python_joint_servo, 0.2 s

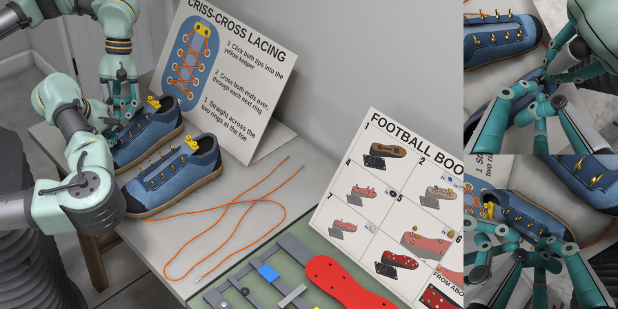R joints 98 18 -85 123 -135 91 53, 440 65 112, 37 38 -85, -78 -37 -51, 7, tips 0 24 111, 6 0 145, -5 0 145. L joints 99 38 -84 98 -92 101 -120, 462 95 140, -19 -41 -89, -84 -41 36, 22, tips 0 -28 102, 12 -7 147, -12 -7 147. Torso joints 202. Base. Camera 461 -954 1000, 18 69 -70, 97 -26 0
right.servo_j([1.709, 0.317, -1.485, 2.146, -2.354, 1.582, 0.930])
right.gripper.move(0.007)
right.move_thumb(0.000, 0.024, 0.111)
right.move_index(0.006, 0.000, 0.145)
right.move_middle(-0.005, 0.000, 0.145)
left.servo_j([1.724, 0.656, -1.459, 1.705, -1.601, 1.767, -2.092])
left.gripper.move(0.022)
left.move_thumb(0.000, -0.028, 0.102)
left.move_index(0.012, -0.007, 0.147)
left.move_middle(-0.012, -0.007, 0.147)
torso.move(0.202)
base.move(0.000, 0.000, 0.000)

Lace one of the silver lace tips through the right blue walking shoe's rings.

right.gripper.move(0.000)
right.move_index(-0.002, -0.001, 0.142)
right.move_middle(0.001, -0.001, 0.142)
left.servo_j([1.720, 0.651, -1.458, 1.726, -1.607, 1.756, -2.064])
left.gripper.move(0.021)
left.move_thumb(0.000, -0.028, 0.103)
left.move_index(0.013, -0.007, 0.147)
